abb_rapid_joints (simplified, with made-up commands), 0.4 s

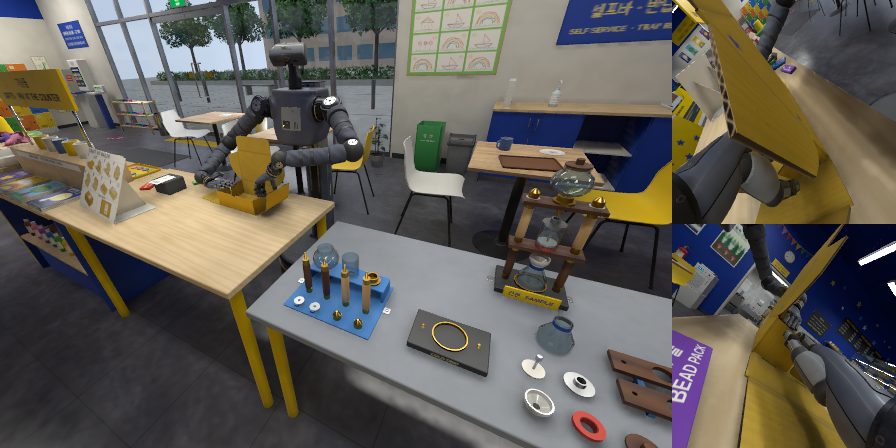R joints 17 51 -37 78 140 -67 -107, 444 -215 774, 9 66 -75, 9 74 66, 31, tips 56 104 74, 28 146 94, 4 153 102, -17 145 97, -39 123 85. L joints 60 44 -77 105 92 -56 -40, 449 71 842, 0 -4 -100, 2 100 -4, 39, tips 15 -18 124, 19 -74 126, 4 -70 125, -12 -73 122, -28 -73 110. Torso joints 670. Base. Camera 1359 948 1394, -75 -42 -51, -47 88 -4
T_ROB_R: MoveAbsJ [16.6,50.5,-36.9,78.0,139.8,-67.2,-107.1], v10, fine, tool0;
T_ROB_R: g_MoveTo 30.9;
T_ROB_R: Set_thumb [55.7,103.6,74.0];
T_ROB_R: Set_index [28.1,145.7,94.2];
T_ROB_R: Set_middle [4.5,153.4,101.9];
T_ROB_R: Set_ring [-17.4,145.1,97.3];
T_ROB_R: Set_little [-39.5,122.9,84.7];
T_ROB_L: MoveAbsJ [60.5,43.6,-76.5,104.8,91.8,-56.0,-40.0], v10, fine, tool0;
T_ROB_L: g_MoveTo 39.4;
T_ROB_L: Set_thumb [14.6,-17.6,124.4];
T_ROB_L: Set_index [19.5,-73.8,125.6];
T_ROB_L: Set_middle [4.3,-70.3,125.0];
T_ROB_L: Set_ring [-12.3,-72.6,121.6];
T_ROB_L: Set_little [-28.2,-73.5,110.0];
Set_torso [670.1];
Set_base [0.0,0.0,0.0];

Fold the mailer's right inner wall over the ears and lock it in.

T_ROB_R: MoveAbsJ [17.0,50.4,-37.7,77.7,138.5,-66.4,-106.3], v20, fine, tool0;
T_ROB_R: g_MoveTo 27.5;
T_ROB_R: Set_thumb [55.8,103.6,73.9];
T_ROB_R: Set_index [30.9,138.4,102.6];
T_ROB_R: Set_middle [4.6,153.4,101.8];
T_ROB_R: Set_ring [-22.8,136.7,105.5];
T_ROB_L: MoveAbsJ [64.0,45.8,-72.8,107.2,96.8,-60.6,-39.4], v150, fine, tool0;
T_ROB_L: g_MoveTo 53.7;
T_ROB_L: Set_thumb [14.6,-11.7,124.4];
T_ROB_L: Set_index [20.8,-81.7,125.6];
T_ROB_L: Set_middle [4.3,-81.3,125.0];
T_ROB_L: Set_ring [-12.3,-81.6,121.6];
T_ROB_L: Set_little [-27.1,-83.5,109.0];
